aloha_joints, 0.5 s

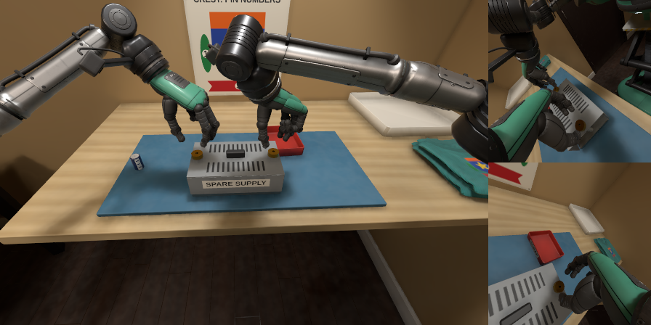R joints 107 24 -88 94 66 -116 117, 532 -95 134, 0 -1 -100, 57 -82 1, 38, tips 15 21 124, 24 73 125, 7 74 125, -10 40 66, -21 39 60. L joints 90 32 -62 75 110 -93 -59, 530 86 141, 0 -1 -100, 25 97 -1, 38, tips 15 -20 124, 24 -73 125, 6 -74 125, -10 -40 66, -22 -40 59. Torso joints 232. Base. Head -3 33. Camera 151 -5 392, 76 -4 -65, -5 -100 1
[1.563, 0.567, -1.074, 1.315, 1.920, -1.617, -1.023, 0.40, 0.015, -0.020, 0.124, 0.024, -0.073, 0.125, 0.006, -0.074, 0.125, -0.010, -0.040, 0.066, -0.022, -0.040, 0.059, 1.865, 0.420, -1.528, 1.645, 1.147, -2.025, 2.036, 0.39, 0.015, 0.021, 0.124, 0.024, 0.073, 0.125, 0.007, 0.074, 0.125, -0.010, 0.040, 0.066, -0.021, 0.039, 0.060, 0.232, 0.000, 0.000, 0.000, -0.051, 0.568]

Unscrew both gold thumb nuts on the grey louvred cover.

[1.566, 0.526, -1.078, 1.253, 1.925, -1.676, -1.133, 0.42, 0.015, -0.018, 0.124, 0.024, -0.074, 0.126, 0.006, -0.074, 0.125, -0.010, -0.040, 0.066, -0.021, -0.040, 0.060, 1.865, 0.421, -1.527, 1.646, 1.146, -2.025, 2.035, 0.41, 0.015, 0.019, 0.124, 0.024, 0.074, 0.126, 0.007, 0.074, 0.125, -0.010, 0.040, 0.066, -0.021, 0.039, 0.060, 0.232, 0.000, 0.000, 0.000, -0.051, 0.568]
